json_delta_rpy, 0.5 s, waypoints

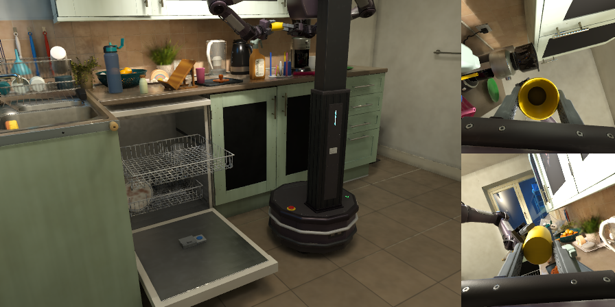R 463 -21 1230, -4 98 18, 96 8 -25, 46. L 459 48 1231, 49 -85 16, -35 -3 94, 55. Base. Camera -1645 1081 1219, 89 -31 -33, -34 -94 -3

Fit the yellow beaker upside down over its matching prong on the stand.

{"right": {"position": {"x": 0.5, "y": -0.2, "z": 0.3}, "rotation": {"roll": -0.1, "pitch": 0.1, "yaw": -0.1}, "grip": 0.40}, "left": {"position": {"x": 0.4, "y": -0.2, "z": 0.4}, "rotation": {"roll": 0.0, "pitch": 0.2, "yaw": 0.4}, "grip": 0.63}, "base": {"forward": -0.1, "left": 0.0, "turn_left": 0.0}}
